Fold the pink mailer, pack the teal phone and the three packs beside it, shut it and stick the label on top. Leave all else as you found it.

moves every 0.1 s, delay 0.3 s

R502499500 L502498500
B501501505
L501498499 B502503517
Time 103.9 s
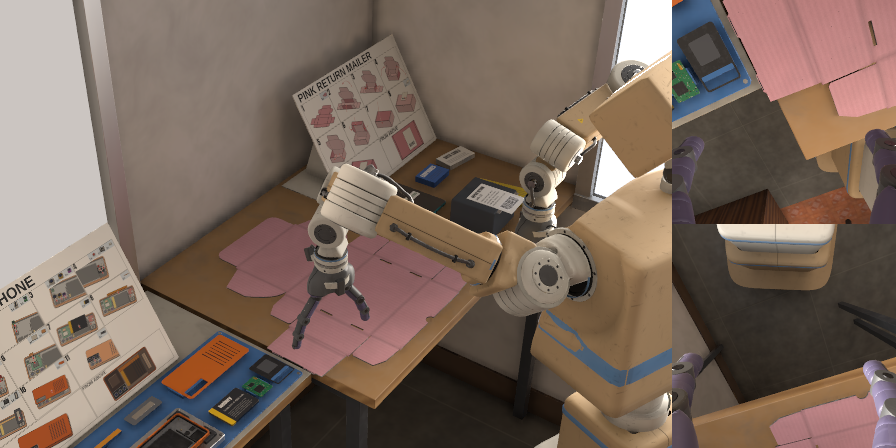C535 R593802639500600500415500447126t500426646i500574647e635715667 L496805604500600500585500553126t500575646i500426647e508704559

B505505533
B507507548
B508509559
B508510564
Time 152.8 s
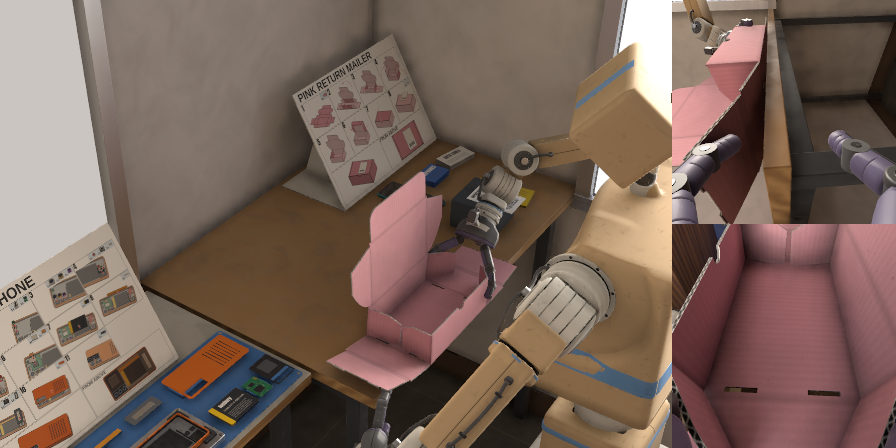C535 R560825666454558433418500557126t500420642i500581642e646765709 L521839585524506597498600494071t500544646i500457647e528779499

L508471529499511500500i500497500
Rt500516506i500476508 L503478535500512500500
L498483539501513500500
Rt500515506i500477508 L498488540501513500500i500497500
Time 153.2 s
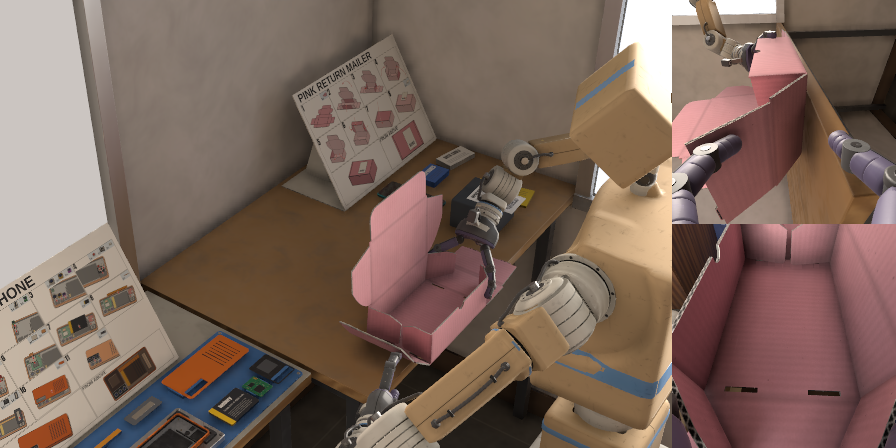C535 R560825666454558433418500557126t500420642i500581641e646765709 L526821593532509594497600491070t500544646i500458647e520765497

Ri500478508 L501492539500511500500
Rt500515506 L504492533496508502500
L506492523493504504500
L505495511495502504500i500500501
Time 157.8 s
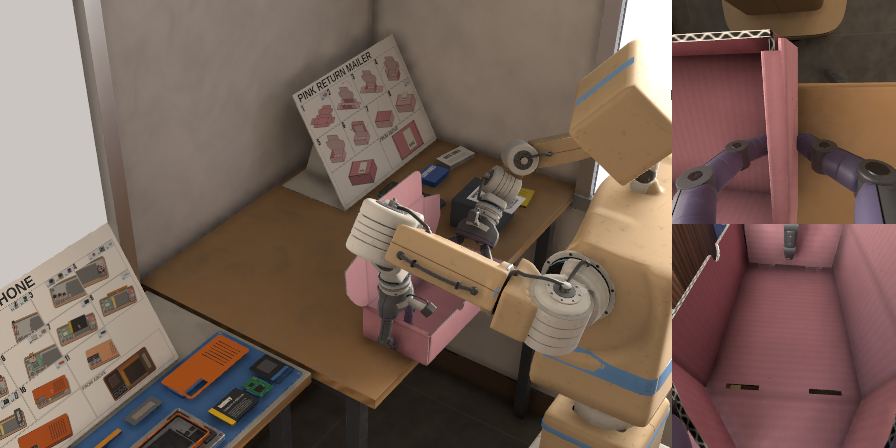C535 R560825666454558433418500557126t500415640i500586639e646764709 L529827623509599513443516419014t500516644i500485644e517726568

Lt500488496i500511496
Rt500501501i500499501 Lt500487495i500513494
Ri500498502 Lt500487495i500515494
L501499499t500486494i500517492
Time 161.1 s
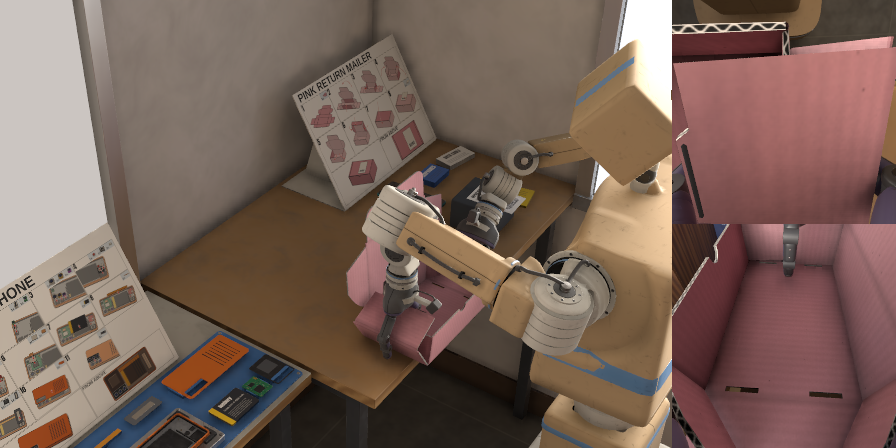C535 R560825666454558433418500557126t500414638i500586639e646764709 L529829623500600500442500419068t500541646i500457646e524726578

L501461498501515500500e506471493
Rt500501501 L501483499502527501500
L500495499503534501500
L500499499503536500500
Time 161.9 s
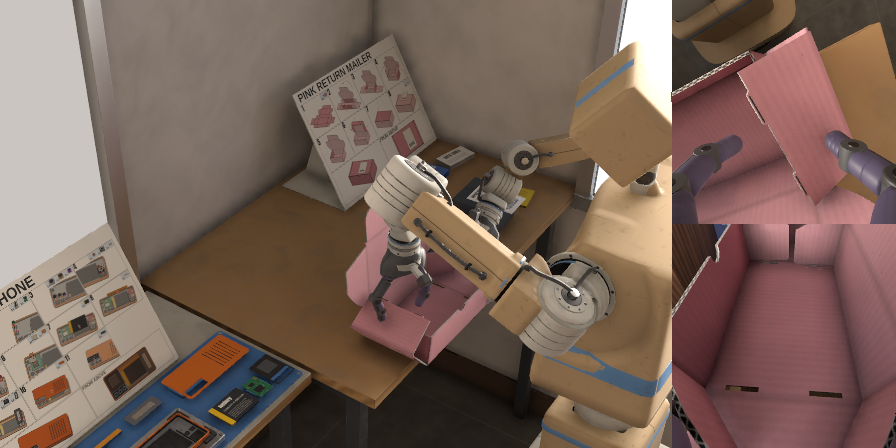C535 R560825666454558433418500557126t500414639i500585639e646765709 L529808623500600505410502457066t500542646i500458646e524709572

L501499499504535501500
Ri500499500 L500499499503534500500e494506496
Rt500501501i500498501 L500499499503531500500
Ri500498501 L500499499503525500500
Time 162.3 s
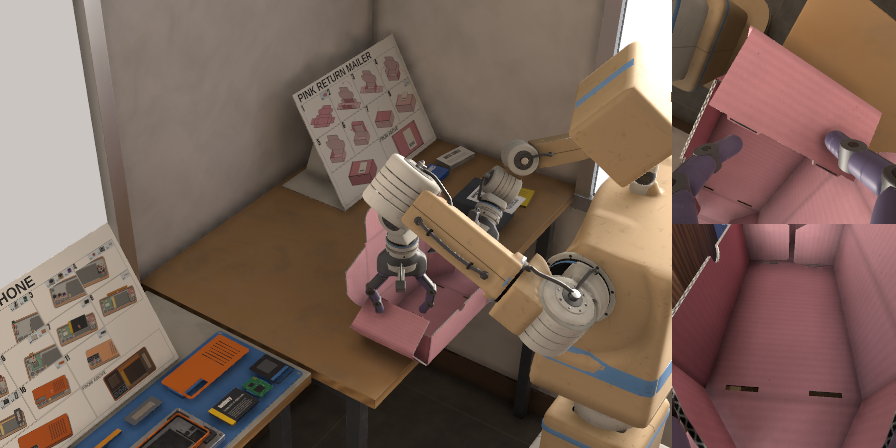C535 R560825666454558433418500557126t500414639i500586639e646765709 L530808623504600509401503511066t500542646i500458646e524707569

Rt500502502 L501499498502516500500
hold
Rt500501501 L500499498i500501501
Ri500499500
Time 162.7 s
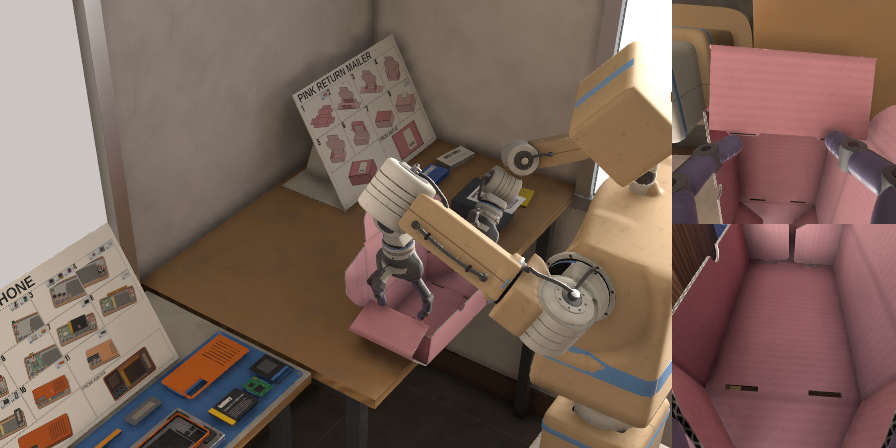C535 R560825666454558433418500557126t500414638i500586639e646765709 L530808624508599511416501554066t500542646i500458646e522708568

hold
Ri500500499
Rt500499500
L500499497
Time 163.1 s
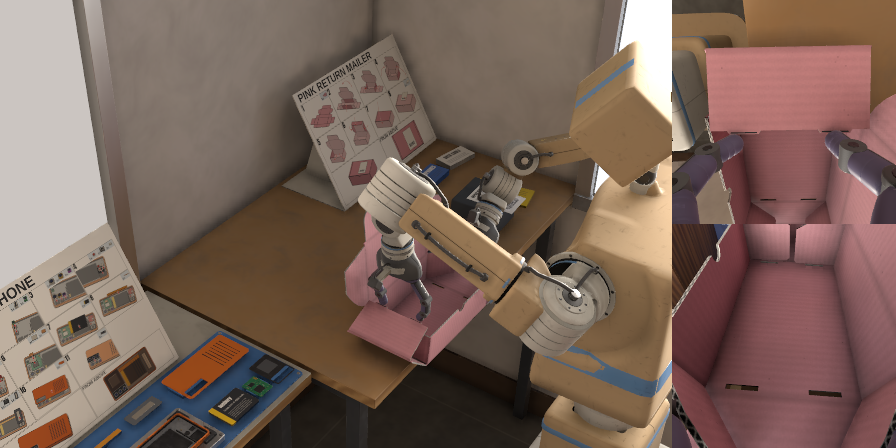C535 R560825666454558433418500557126t500414639i500586639e646765709 L530808624509599511419500558066t500542646i500459647e522708567

Rt500501500i500499501
Li500500499
Rt500501500
Ri500498501
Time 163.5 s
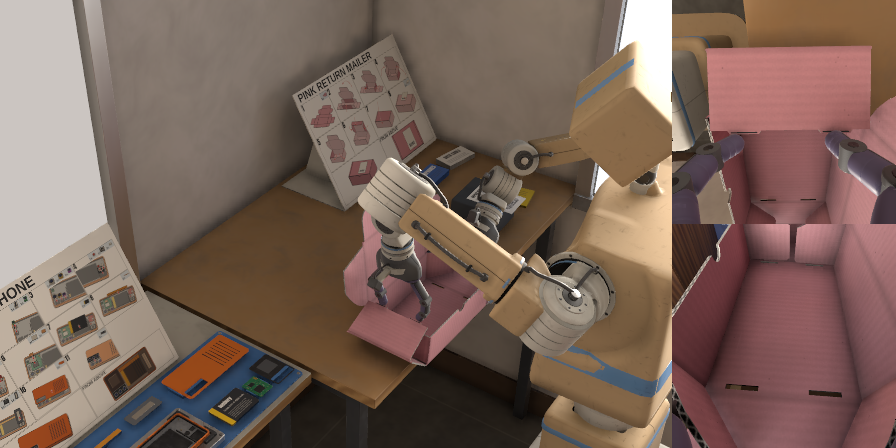C535 R560825666454558433418500557126t500413639i500586638e646765709 L530808623509599511418500558065t500542646i500459647e522708567

Rt500502501i500495502 L500497498t500495500i500505500
Rt500505502i500492504 L499486497500499499500t500490500
Rt500505503 L498475495501496497500t500494500
Rt500505503i500493504 L494477489504488490500t500495500i500505500
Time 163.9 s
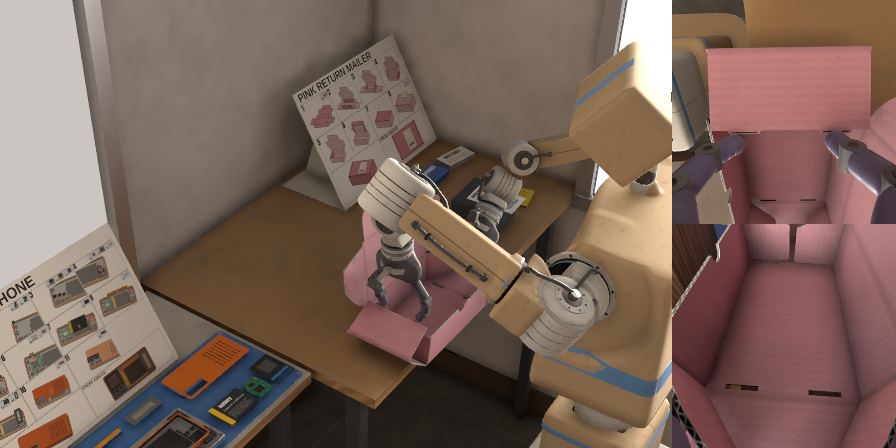C535 R560825666454558433418500557126t500414639i500586639e646765709 L529808623509599511418500558065t500542646i500460646e522708567

Rt500505503i500493504 L489487483507479483500t500497500i500505500
Rt500505503i500491504 L486493479509475479500i500505500
Rt500507503i500490505 L487494478509474478500t500495499i500507499
Rt500508504i500488505 L488494479509474478500t500499500i500502500
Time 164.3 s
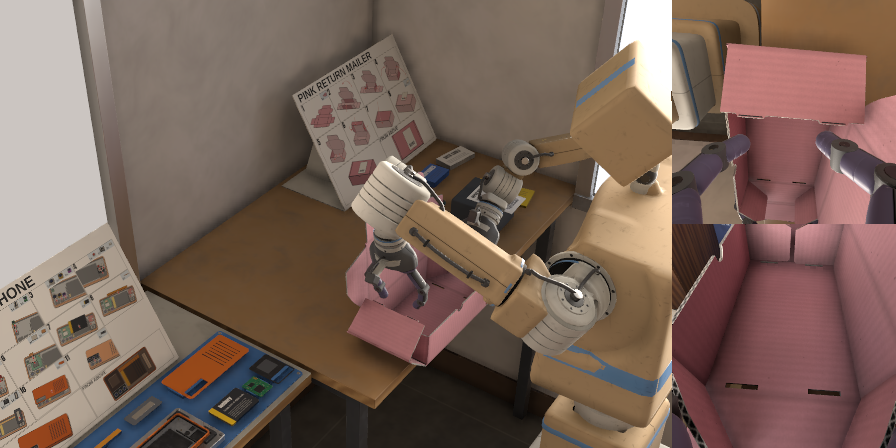C535 R560825666454558433418500557126t500417641i500582641e646765709 L528799620517597517412507547052t500534646i500465647e519705560

Rt500509504i500487505 L488495480509474478500
Rt500510504i500485506 L487500480507476476500
Rt500511504i500483506 L486507482505480473500
Rt500512505i500482507 L486513486505484470500
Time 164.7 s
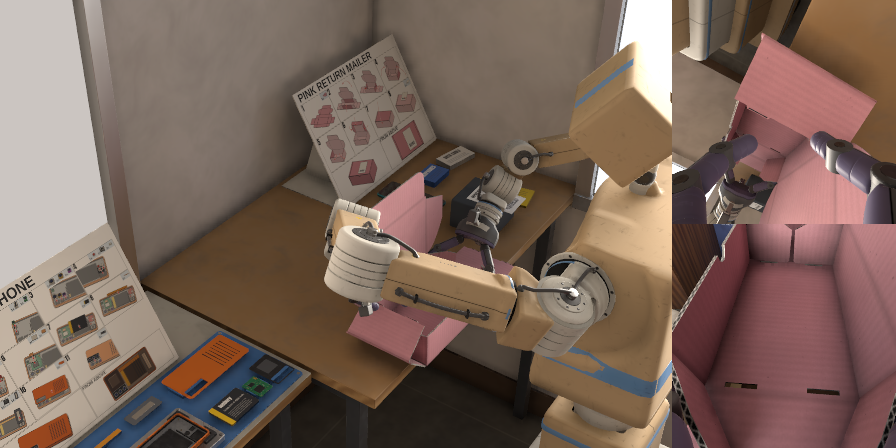C535 R560825666454558433418500557126t500418642i500581642e646765709 L522797612536584540407534512043t500530646i500471646e509715534

Rt500513505i500480507 L487517487505486469500
Rt500514505i500479507 L487519486504486469500
Rt500515506i500478508 L487519486504487469500
Rt500516506i500476508 L489518487504488470500
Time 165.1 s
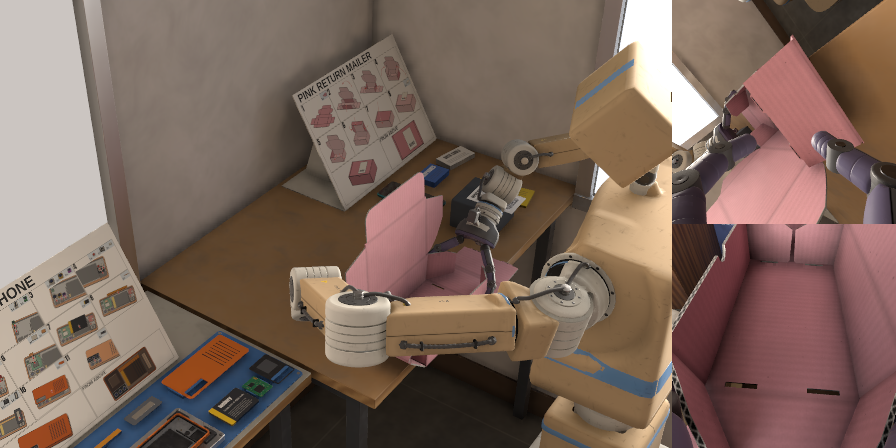C535 R560825666454558433418500557126t500419642i500580642e646765709 L516801606553561559429570491044t500531646i500470647e507730517

Ri500477508 L490517488503488472500
Rt500514505i500479507 L493513491503490479500
Rt500513505i500481507 L497510494502493485500
Rt500512505i500483506 L505514505502497491500
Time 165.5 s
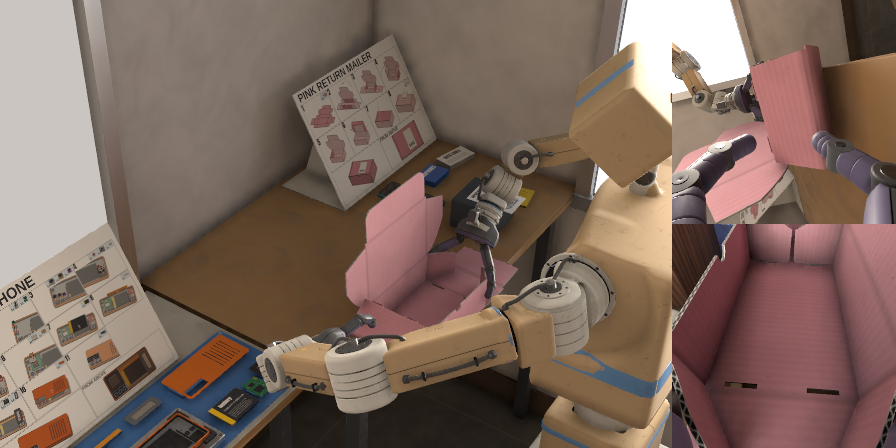C535 R560825666454558433418500557126t500419642i500580642e646764709 L510808600561531573470594486044t500531646i500470647e508749514

Rt500511505i500484506 L514521516503499496500
Ri500485506 L519519523
Rt500510504 L521512526501499500500
Ri500487505 L521504526499500501500
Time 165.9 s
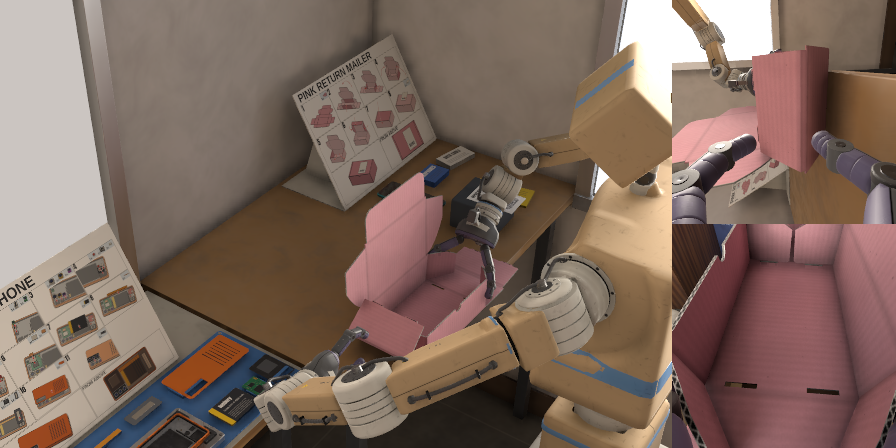C535 R560825666454558433418500557126t500419642i500580642e646764709 L510815600560516578491599487044t500531646i500470647e512762515

Rt500509504i500488505 L520498524496500503500
L515492519493500506500
L511489513490500508500
L508490509488500509500e490474500
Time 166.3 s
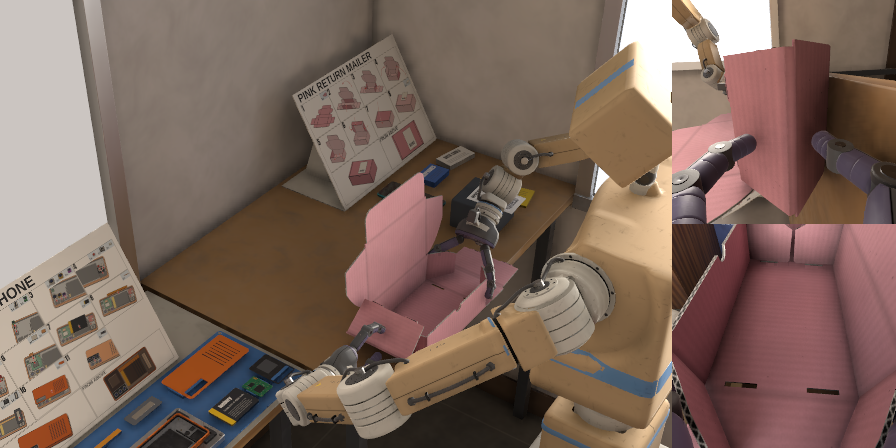C535 R560825666454558433418500557126t500419642i500580642e646765709 L519820612560516579491599487044t500531646i500470647e513768521

L506493506488500509500e491476503
L506494506489500509500e493479505
Ri500489504 L506495506489500509500
Rt500508503 L507496507489500508500
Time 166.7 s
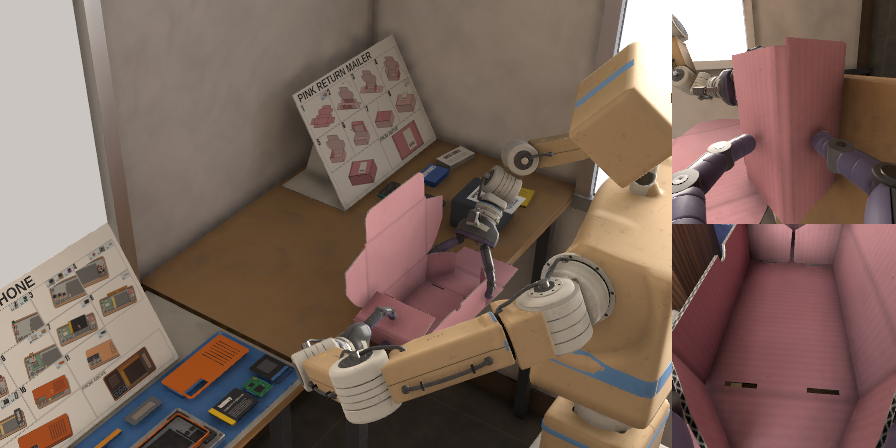C535 R560825666454558433418500557126t500418642i500580642e646765709 L523817617557534575480594472045t500531646i500469647e510760520

L507497508489500508500
Rt500510504i500487505 L508498508490500508500
Rt500513505i500482507 L508498508490501508500t500499500
Rt500515505i500479507 L508499508490501507500
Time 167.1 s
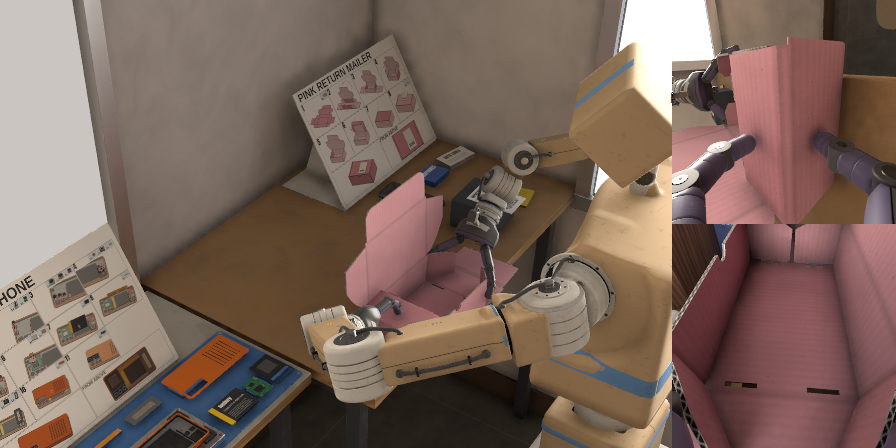C535 R560825666454558433418500557126t500418642i500580642e646765709 L525816620551553568469585457046t500532646i500469647e508752523

R501499499t500515506 L508499509490500507500
L507500508490500508500t500498500
Rt500515506i500478508 L506501506490500508500
L506503505490500507500
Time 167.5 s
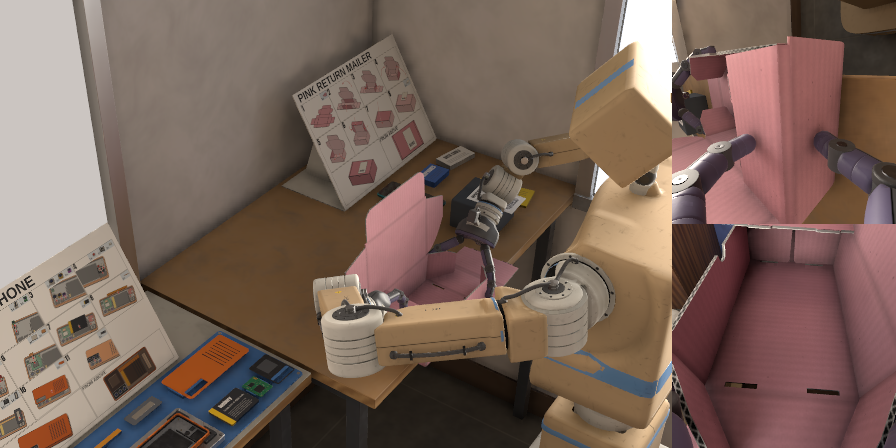C535 R560825666454558433418500557126t500419642i500580642e646764709 L527817623544568558459573445046t500532646i500469647e506746529

Rt500514505i500479507 L505504505491500507500t500497500
Rt500513505i500480507 L504505504491500507500
Rt500512505i500482507 L504505503490500507500
Ri500483507 L504506502490500507500
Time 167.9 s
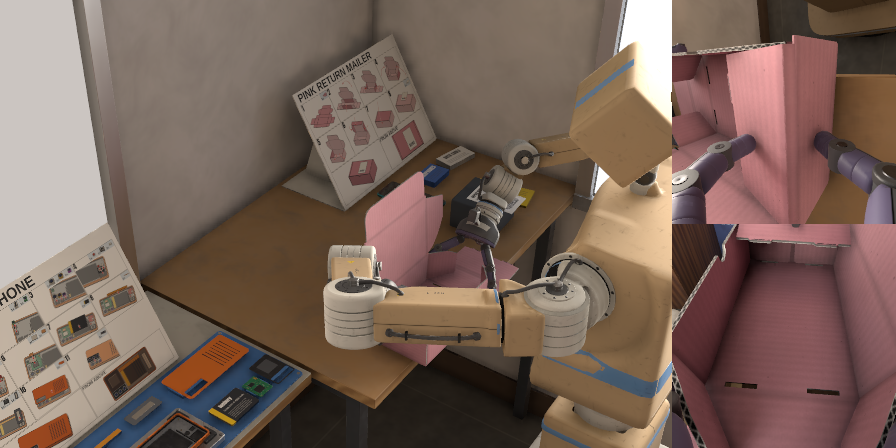C535 R560825666454558433418500557126t500419642i500580642e646764709 L528818625535581546451558435046t500532646i500469646e506741539

Rt500512505 L503506501491500506500t500498501e507492526
Rt500511505i500484506 L502505500495500504500e505494517
Ri500485506
Rt500509504i500487505
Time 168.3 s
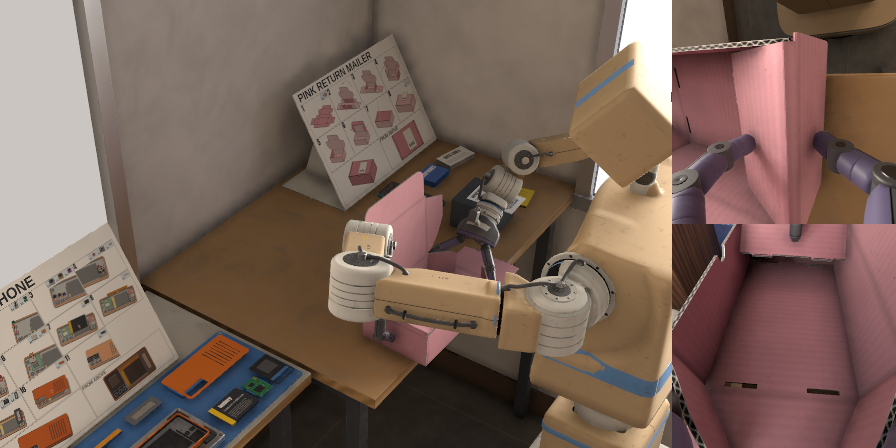C535 R560825666454558433418500557126t500419642i500581642e646764709 L529820626525591534446542427045t500531646i500469646e508737549

Ri500488505
Rt500507503i500491504
Rt500503501i500496502 Lt500499499
Rt500499500i500501500
R500499498t500497498i500503498 L501500499500500499500i500501500
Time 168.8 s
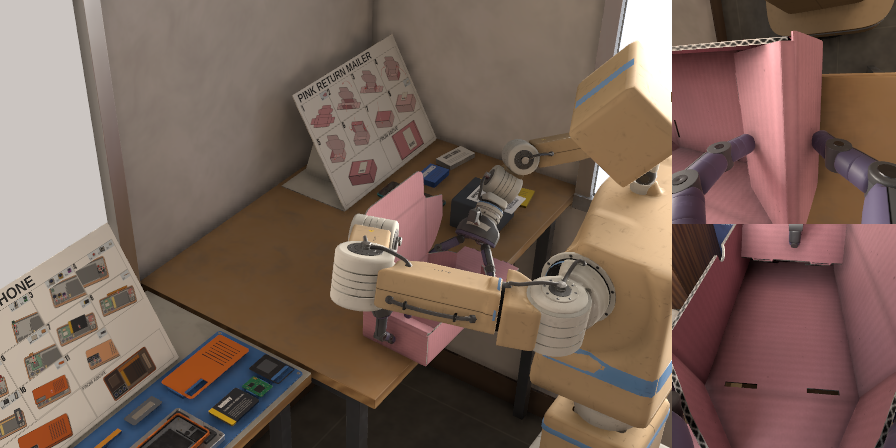C535 R560825666454558433418500557126t500418642i500581642e646764709 L529821626522592531444538426044t500530647i500469646e509735553

Rt500496498i500503498
Lt500500499i500501501
Ri500501499
Rt500500499 Lt500501500
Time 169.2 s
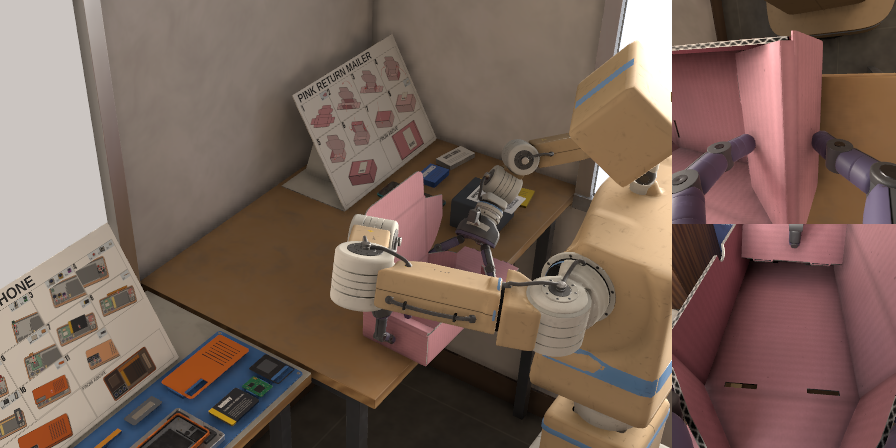C535 R560825666454558433418500557126t500416640i500584640e646764709 L529821626523592531445539426044t500530646i500469646e509735553

Lt500500501i500501500
hold
L501499499
hold
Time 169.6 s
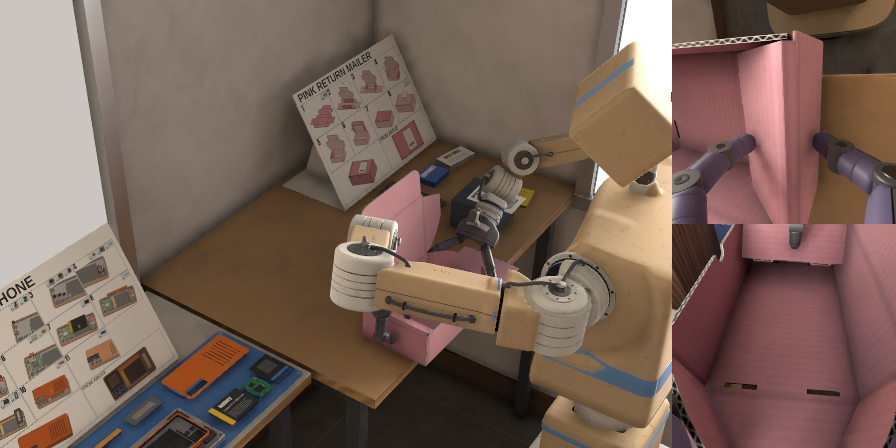C535 R560825666454558433418500557126t500413639i500586639e646764709 L529821626523592531445539426045t500531645i500469647e509735553

Ri500499501
Li500501499
hold
Rt500501501
hold
Ri500498501 L501501499498500502500t500490498i500513497
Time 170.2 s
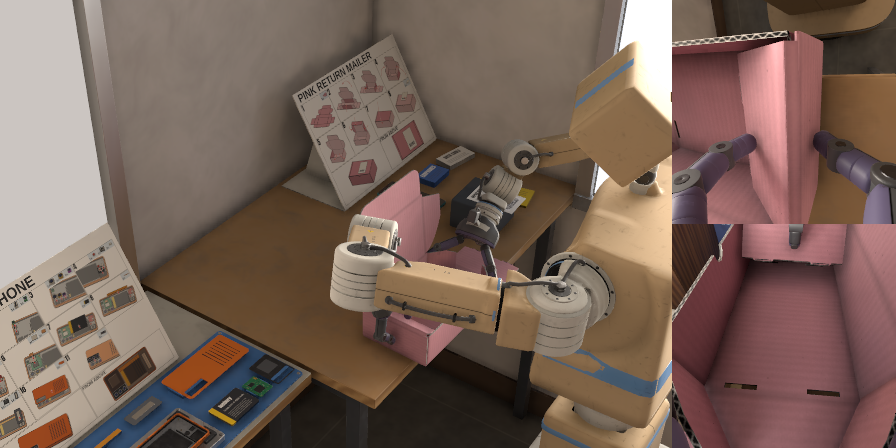C535 R560825666454558433418500557126t500414638i500586639e646764709 L529821626523592531445539426045t500531646i500470647e509735553

L501505497493501505500t500479493i500529490
Ri500499501 L500508497490501508500t500469488i500541481
L500507498490500508500i500534483
L501505499492500506500t500475489i500525488
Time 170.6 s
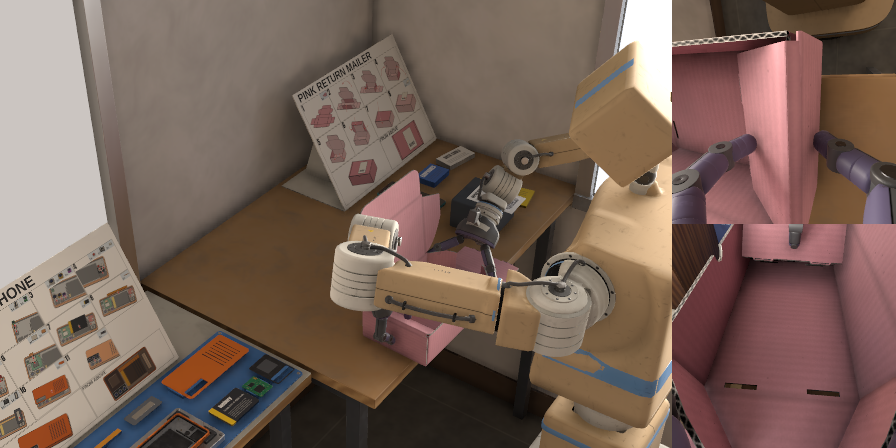C535 R560825666454558433418500557126t500414639i500586639e646764709 L529822625522593530444537426043t500531646i500471646e509735554

Ri500499501 L501504499493500506500t500478491i500520492
L500505498493500505500
L499506497493500505500i500522490
Rt500499500 L499506496495500504500t500482491i500524488
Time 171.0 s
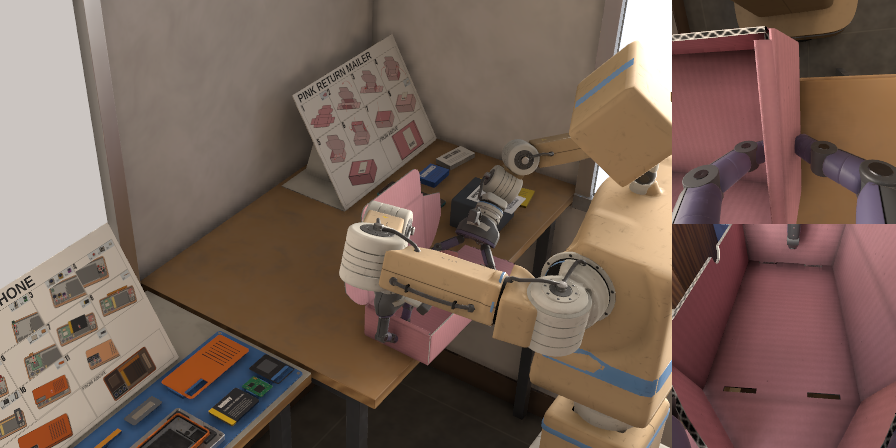C535 R560825666454558433418500557126t500414639i500587639e646764709 L528825624513598516441520422004t500514641i500494639e514733564

L498505495500500500500
L497505494503500497500
L497504494504500497500
Rt500501500 L497504494504500498500
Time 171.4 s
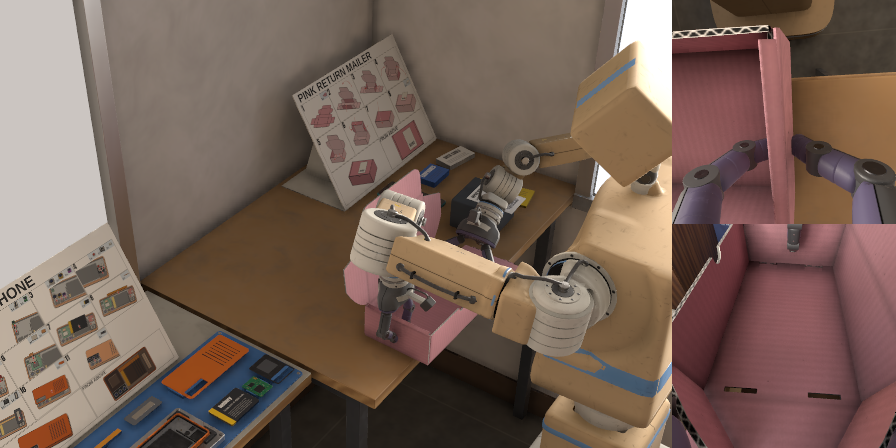C535 R561825666454558433418500557126t500414639i500588639e646765709 L528825624505600507440509421003t500511642i500492641e518731570

L498504495503500498500
hold
hold
hold
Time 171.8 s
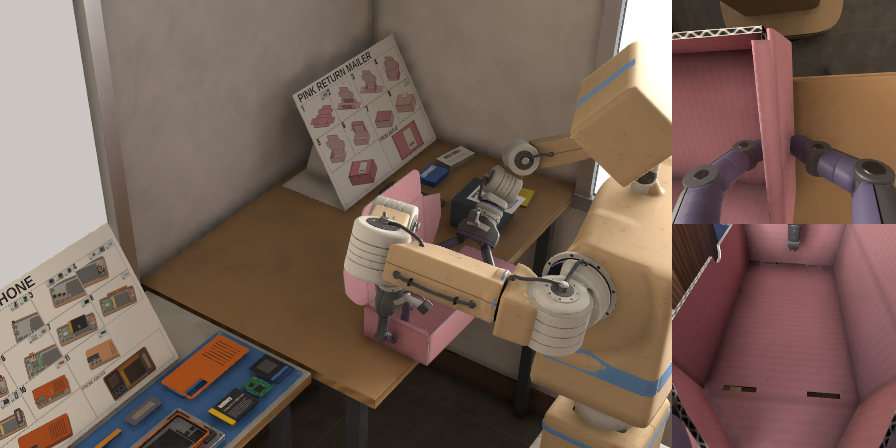C535 R560825666454558433418500557126t500413639i500587639e646765709 L528825623509599512440515421003t500511641i500491641e514732565

hold
Ri500499500 L499506496497500502500
L499507496494500504500
L499508497492499506500
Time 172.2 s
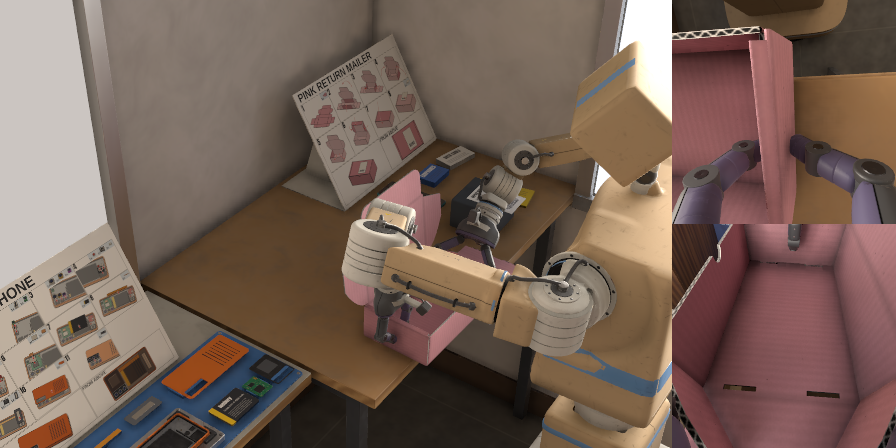C535 R560825666454558433418500557126t500413639i500587639e646765709 L527825623511598514440518422003t500511641i500491641e514733564

L500509497492499506500i500527485
L499510497493500505500
L499510496495500504500
hold
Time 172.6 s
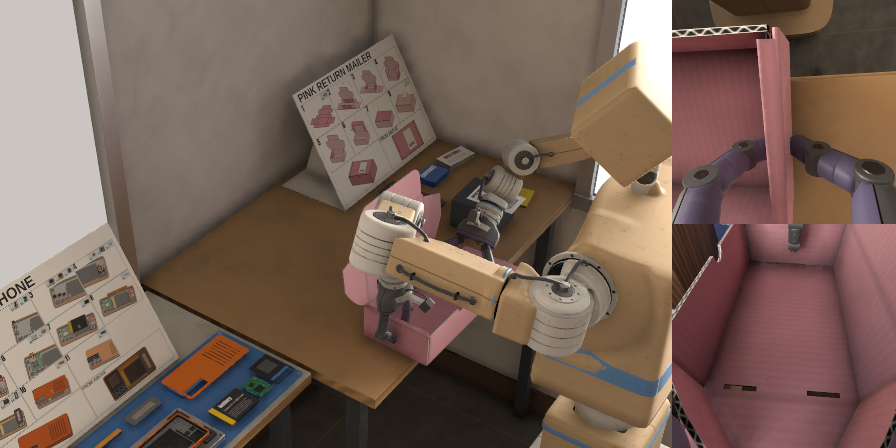C535 R560825666454558433418500557126t500414639i500586639e646765709 L527826623504600506440508421002t500510641i500491641e517732570

hold
L499510496499500500500t500485493i500524489
Lt500487494i500521491
L499509496t500488495i500519492
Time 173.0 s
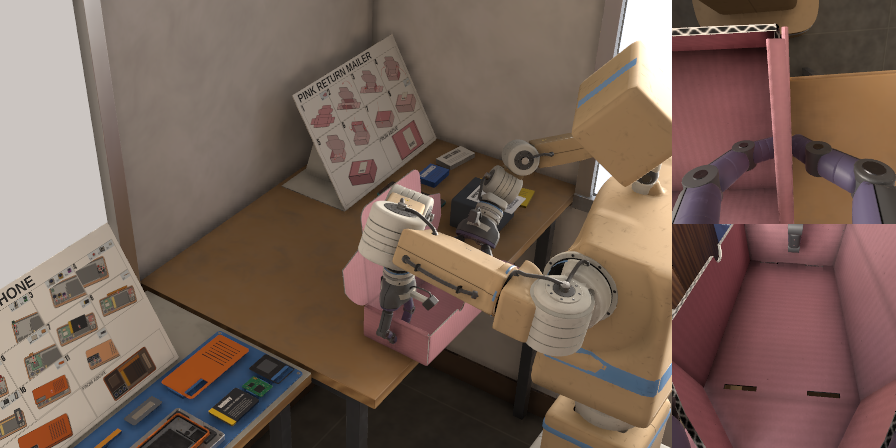C535 R560825666454558433418500557126t500414639i500586639e645765709 L528826623500600501439501420002t500511641i500492640e521731575

Lt500489496i500517494
L500509497t500490496
Li500516495
L500508497t500491497
L500503497i500515495
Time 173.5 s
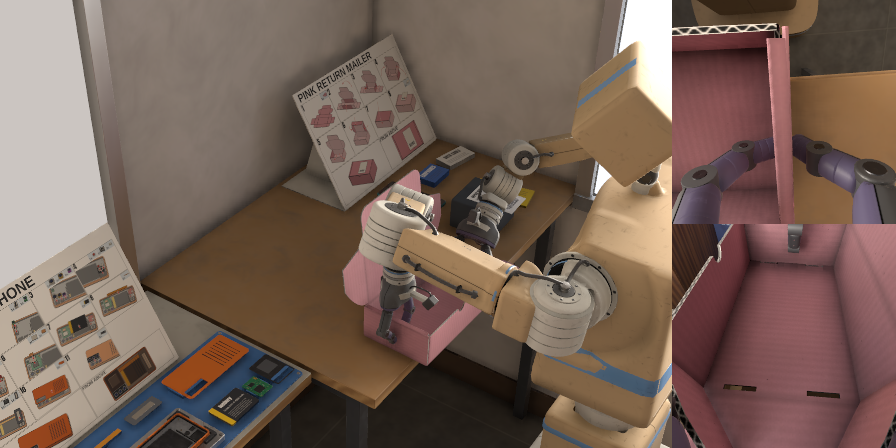C535 R560825666454558433418500557126t500414639i500586639e645765709 L528826623500600500439500421003t500511641i500492640e521731575

L500498497
L499498496
Lt500489496i500516494
Lt500491497i500513495
L501500498t500493498i500511497
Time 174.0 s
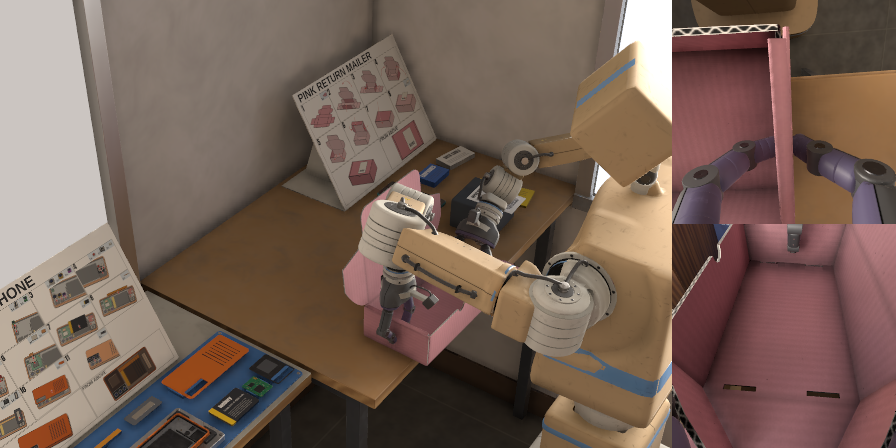C535 R560825666454558433418500557126t500413638i500586639e646765709 L528825623500600500439500421004t500512642i500491641e521731575

Lt500495499i500507498
Lt500498499i500502499
Lt500500499i500499499
Lt500501499i500498500
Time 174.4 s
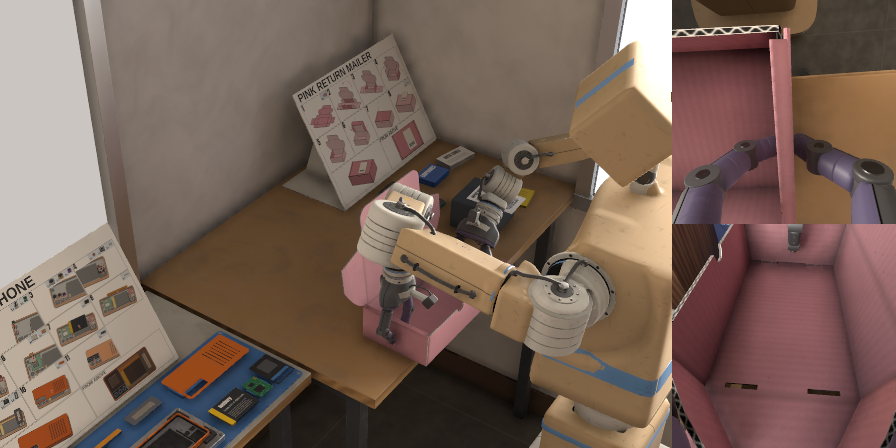C535 R560825666454558433418500557126t500413639i500586639e646765709 L527825623500600500439500420004t500513644i500492643e521731575

Li500499500
hold
hold
hold
hold
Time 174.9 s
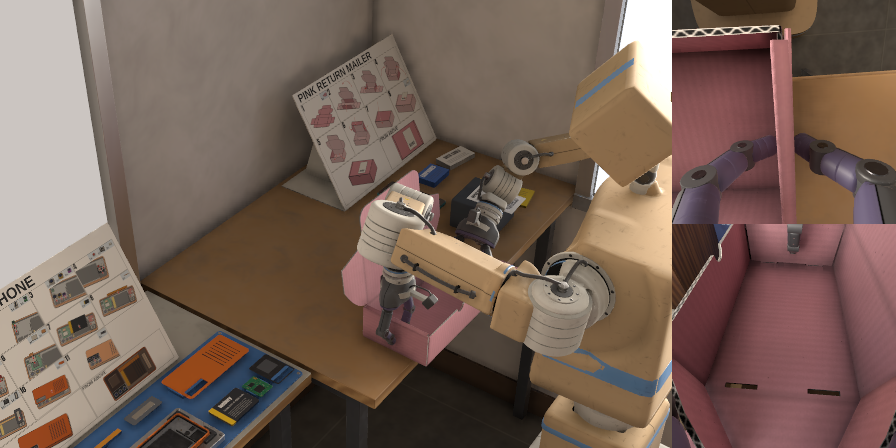C535 R560825666454558433418500557126t500413639i500586639e646765709 L527825623500600500439500420009t500514643i500489643e521731575

L501499498
hold
Li500502499
L501499499
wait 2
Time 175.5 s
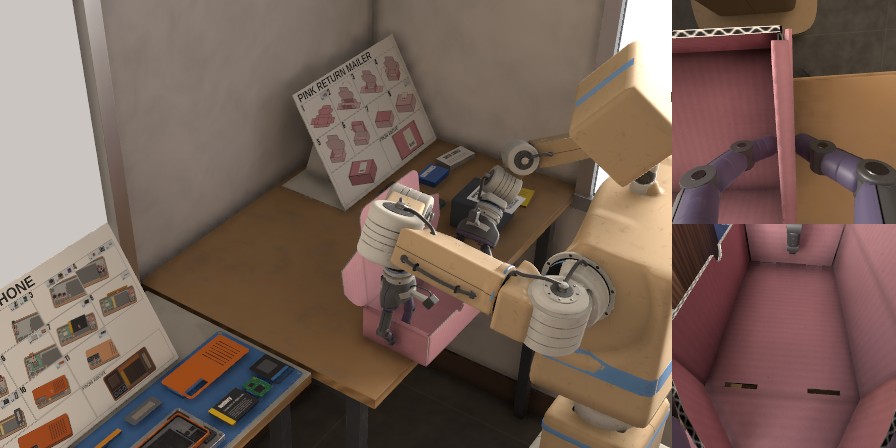C535 R560825666454558433418500557126t500413639i500586639e646765709 L528825623500600500439500420009t500515643i500489643e521731575

Lt500504500i500496500
Lt500508502i500491503
Lt500511503i500488504
L500499498t500508502i500487504
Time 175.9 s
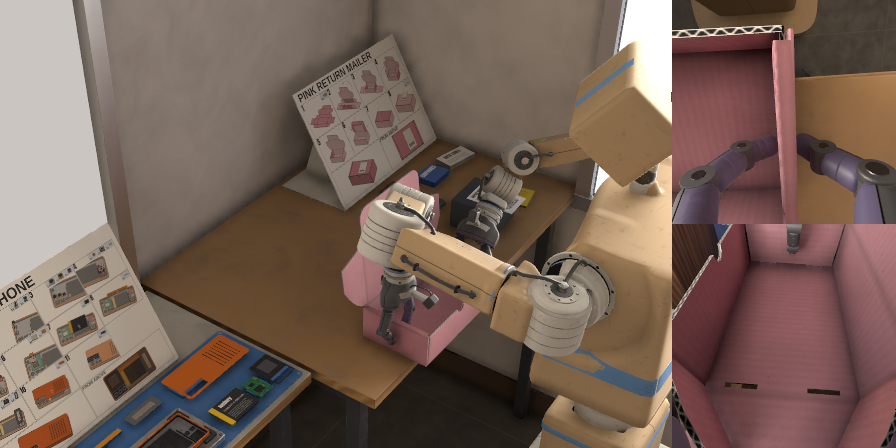C535 R560825666454558433418500557126t500413639i500586639e646765709 L528825623500600500439500420010t500515643i500489642e521731575

Lt500503501i500490503
Li500492502
hold
Li500498500
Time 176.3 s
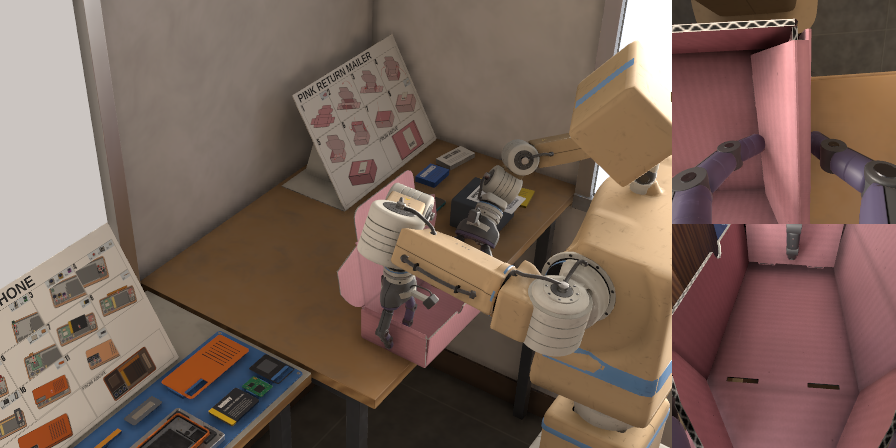C535 R560825666454558433418500557126t500413639i500586639e646765709 L528825623500600500439500420033t500526646i500475646e521731575

Li500501500
Li500503500
hold
Lt500496500i500501499
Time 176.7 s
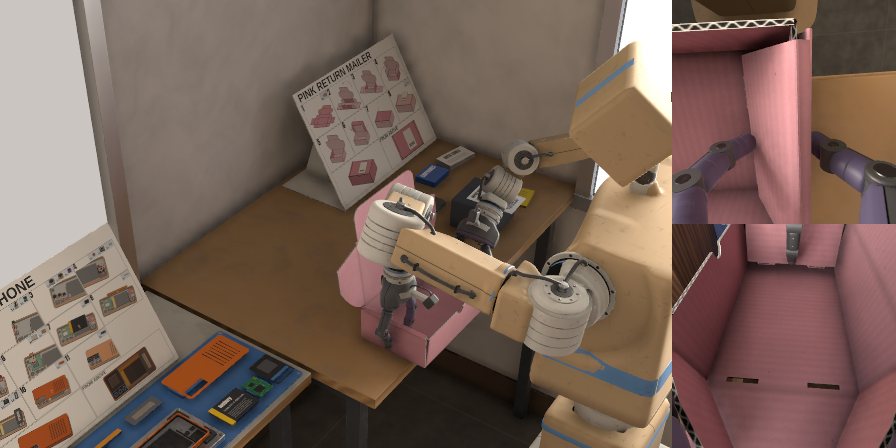C535 R560825666454558433418500557126t500413639i500586639e646765709 L528825623500600500439500420039t500525646i500469648e521731575

L501501499502500498500i500501499
L502503499504499497500t500496500
L502503499505499497500t500498499i500507498
L501501500505500497500t500491497i500517496
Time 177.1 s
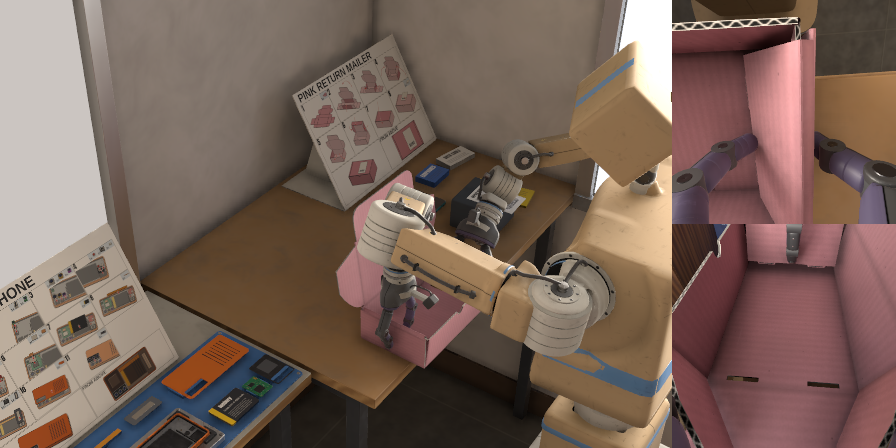C535 R560825666454558433418500557126t500413639i500586639e646765709 L528825623500600500439501420036t500523646i500471647e521731575

L501500500504500497500t500484494i500525492
L501500499504500497500t500482493i500523492
L501499498504500497500t500482493i500517494
Rt500502501i500498501 L501498499504500497500t500484494i500510497
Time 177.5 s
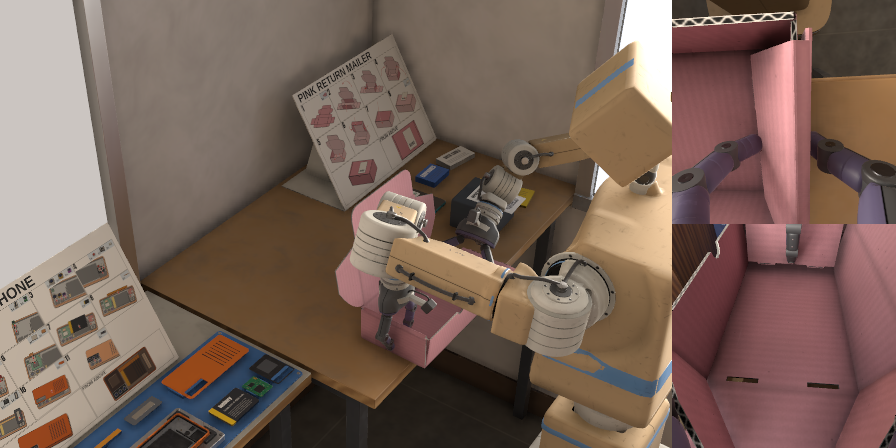C535 R560825666454558433418500557126t500413639i500586639e646764709 L528827623505600507440509420027t500522645i500478645e518733571

Rt500503502i500496502 L501498499i500507499
L501498499i500509498
Lt500487495i500511496
Lt500486495i500512496
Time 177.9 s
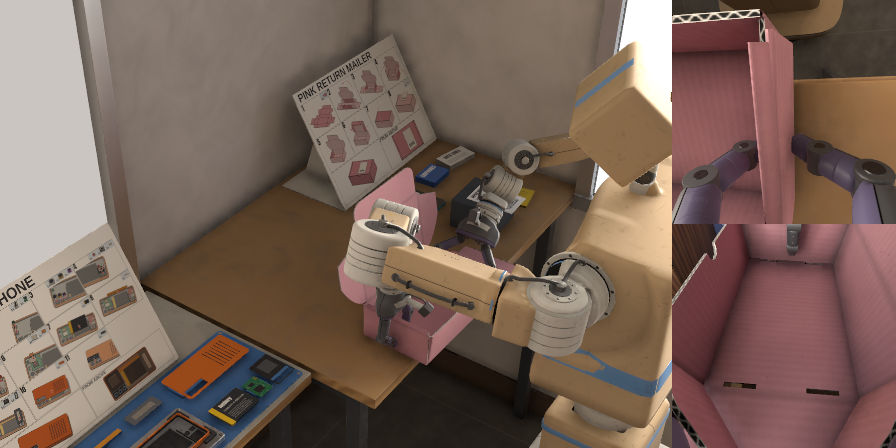C535 R561825667454558433418500557126t500412638i500587638e646764709 L528827623509599512441515421004t500512643i500490642e515734566

Lt500485494i500512495
L501498500499500501500i500513495
Lt500485493
hold
hold
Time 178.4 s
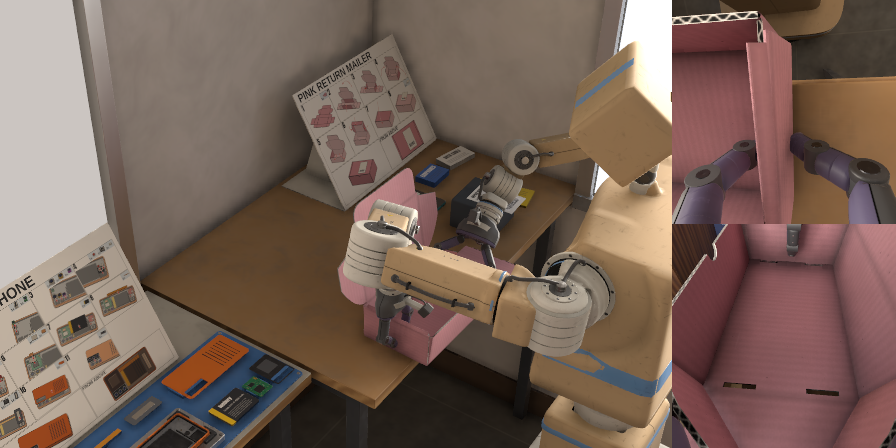C535 R561825667454558433418500557126t500412638i500586639e646764709 L528827623509599512441515421004t500511644i500490644e515734566

Rt500502501i500499501
Rt500501500i500500501
Rt500498498i500502498
Rt500495497i500504497
Rt500491493i500508494
Rt500491493i500510494
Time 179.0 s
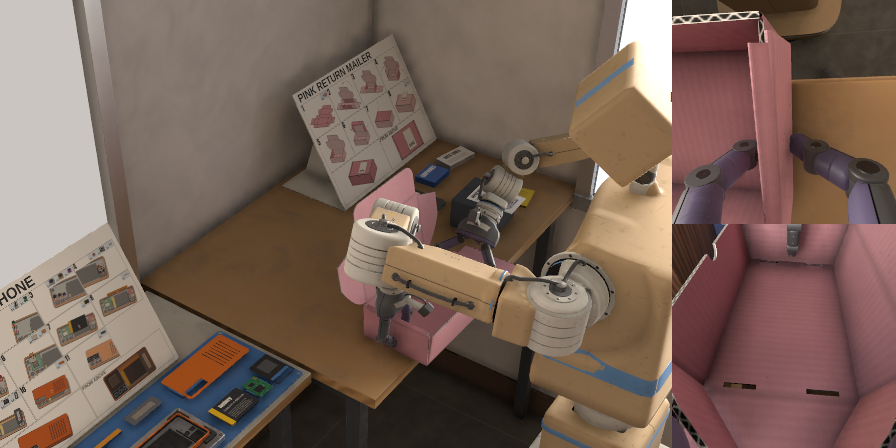C535 R561825667454558433418500557126t500412638i500588638e646764709 L528827623508599511441514420004t500511644i500490644e515734567

Rt500493494i500509494
Rt500496496i500506496
Rt500499498
hold
